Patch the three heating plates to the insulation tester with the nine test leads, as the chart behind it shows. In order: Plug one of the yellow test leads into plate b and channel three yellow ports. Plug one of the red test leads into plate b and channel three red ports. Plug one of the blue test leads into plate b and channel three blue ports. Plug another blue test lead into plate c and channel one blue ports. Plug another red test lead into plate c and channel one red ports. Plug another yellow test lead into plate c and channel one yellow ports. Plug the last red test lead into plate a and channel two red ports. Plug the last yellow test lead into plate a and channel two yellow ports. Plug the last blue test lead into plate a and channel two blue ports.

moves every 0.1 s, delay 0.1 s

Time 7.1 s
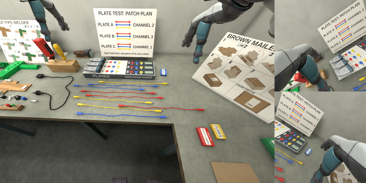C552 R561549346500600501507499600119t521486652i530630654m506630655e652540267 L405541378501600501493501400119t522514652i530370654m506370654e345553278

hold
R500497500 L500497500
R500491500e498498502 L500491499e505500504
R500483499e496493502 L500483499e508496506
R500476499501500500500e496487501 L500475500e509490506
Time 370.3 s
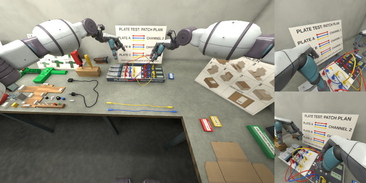C552 R532592403448585491487503599008t521538653i523578655m509555593e635533292 L470593421543588480462498408083t521513652i522374654m508445593e374548311

R520497467501500494500i499506499e521487478 L492513468502497505500t500490501i499509501
R522496462502500493500e524486473 L492513463503497506500t500490500i500509499e473493477
R525495460502500493500e525488470 L490515461503497507500t500490500i500504498e472492474
R527493460502500493500i501488498e525490468 L491514461503497507500t500490500i500502498e475494475
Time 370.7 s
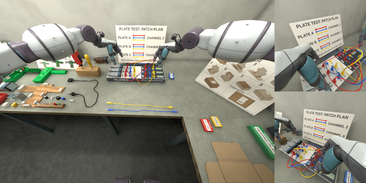C552 R539594389455589492486503599023t521534653i522600656m509555593e644529282 L466599407537592486466499406063t521500653i521388655m508445593e363546302

R530491459502500493500i501479497e525491466 L492516460502496506500t500489500i500504499e477497476
R533489458502501493500i500469496e526492463 L494515458502496507500t500491498i500507500e479497477
R537485456503502493500i499458495e527493459 L494512456502497507500t501490492i500510495e481498478
R540483454505503493500i499447494e528494455 L495510456503497507500t502489484i501510490e482499478
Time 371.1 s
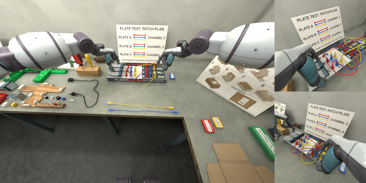C552 R547596371467594488482507598034t521533653i527619655m509555593e652527271 L461607390529595491472500404042t522484648i521398652m508445593e355544291

R504495493501500501500t500481500i495457496 L505491500500500500500t502490483i502509485 B500500500
Ri495457494 L510484515t502493488i503508486
R494498512501502503500t500485500i498465493 L508489518499502497500t500493495i502508491
Ri500480495 Lt500491499i502509497
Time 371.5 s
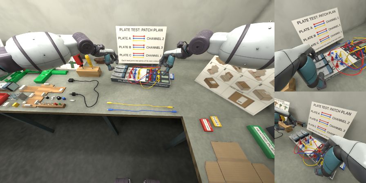C552 R545597374465593486480508598038t521515653i522592653m509555593e649527273 L462606393530595490471499404025t524473633i525410635m508445593e354544293

Ri500483496 Lt500491500i501510500
R502492495i499487497 Lt500494500i500505500
R503495498i499488497 Lt500499500i500504500
R503497500i499488498
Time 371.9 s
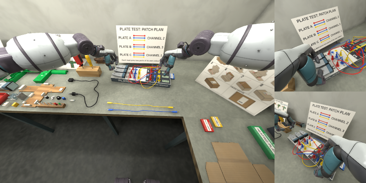C552 R545596374465593487481506598040t521514653i521595654m509555593e650528274 L462605394530595491471500404014t524466634i526417636m508445593e355545294

R503498500i499489498 Lt500500499
R502497499i499490499
R501497499i498492499 Li500503499m501500498
R500498500i498493499 Lm501501496
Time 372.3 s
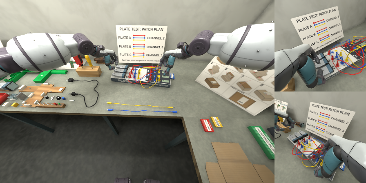C552 R544596375465593488481506598041t521514653i521596654m509555593e650528274 L462605394530595491471500404013t524466633i526419636m508445592e354545294

R501499501i498493499 Lt500499500
R501500501i498494499 Lm500500496
R501500501i498496499 Lm500500497
R500499500i498497500 Lt500499500i500498500m500500504
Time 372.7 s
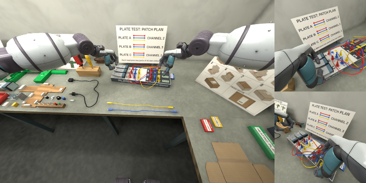C552 R544597375465593488482506598041t521514653i521596654m509555593e649528275 L462605394530595491471500404011t524465633i526421635m509446587e354545294

Ri498498500
Ri498499500
Ri498499500
Rt500502500i498498499
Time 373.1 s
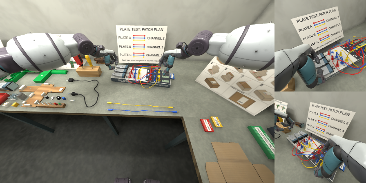C552 R544597375465593488482505598042t521514653i521598655m509555593e649528275 L462605394530595491471500404011t524464633i526419635m509446592e354545294

R498499503t500498500i498501499
R495499507t500494500i498506500
R493499510t500493500i498508500
R493499510i499507500
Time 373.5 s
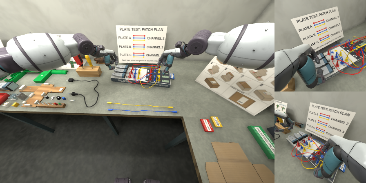C552 R542596378465593488482505598051t521509653i520606655m509555593e648528277 L462605394530595491471500404011t524464633i526419635m509446592e354545294

R493499510i500504500
R493499510i501502500e492497510
R492500509e491494510
R493499509i501500500e492497509 L499500500e500498500
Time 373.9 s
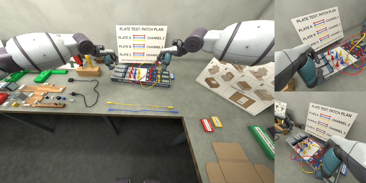C552 R539597382465593488482506598054t521507653i521609655m509555593e645528281 L462606394530595491471500404011t524464633i526419635m509446592e354546294

R495497507 Le500498500
hold
hold
hold
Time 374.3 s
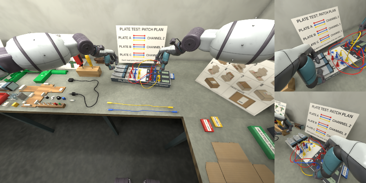C552 R538596383465593488482505598054t521507653i521609655m509555593e643527283 L462605394530595491471500404011t524464633i526419635m509446592e354544294

hold
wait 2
R500501501
hold
hold
